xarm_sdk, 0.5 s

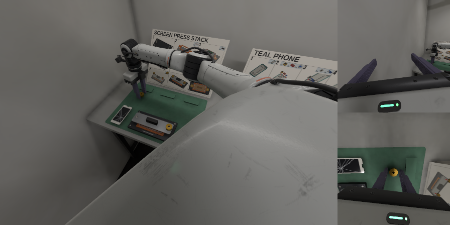R 615 -280 17, 0 0 -100, 29 -96 0, 42. L 361 385 427, 91 -41 -11, -41 -91 0, 128. Base. Head -42 52. Camera 125 -50 506, 45 -41 -79, -68 -74 0
right.set_servo_cartesian([615.1, -279.9, 17.1, 179.8, -0.2, 16.7])
right.set_gripper_position(282)
left.set_servo_cartesian([360.9, 384.6, 426.7, -178.7, -83.6, -25.6])
left.set_gripper_position(850)
base.move(0.0, 0.0, 0.0)
head.move(-42.5, 52.4)

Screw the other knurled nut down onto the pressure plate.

right.set_servo_cartesian([615.2, -279.9, 17.1, 179.8, -0.2, 16.7])
right.set_gripper_position(0)
base.move(0.1, -0.2, 0.0)
head.move(-42.4, 52.4)
